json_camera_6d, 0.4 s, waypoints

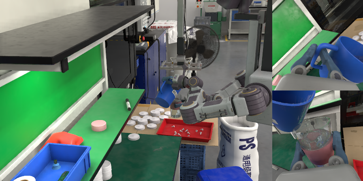R 222 72 1839, -99 8 -9, -12 -33 94, 70. L 154 -55 1710, -82 -10 57, 42 58 70, 3. Base. Camera 937, -4 -94 -33
{"right": {"position": [0.222, 0.072, 1.839], "rotation": [-0.048, -0.940, -0.338, -0.117, -0.331, 0.936], "gripper": 0.070}, "left": {"position": [0.154, -0.055, 1.710], "rotation": [0.401, -0.806, 0.435, 0.416, 0.583, 0.698], "gripper": 0.003}, "base": [0.000, 0.000, 0.000]}

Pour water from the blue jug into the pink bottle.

{"right": {"position": [0.222, 0.071, 1.839], "rotation": [-0.047, -0.940, -0.339, -0.117, -0.332, 0.936], "gripper": 0.032}, "left": {"position": [0.134, -0.020, 1.694], "rotation": [0.244, -0.951, 0.189, 0.542, 0.296, 0.787], "gripper": 0.000}, "base": [0.000, 0.000, 0.000]}
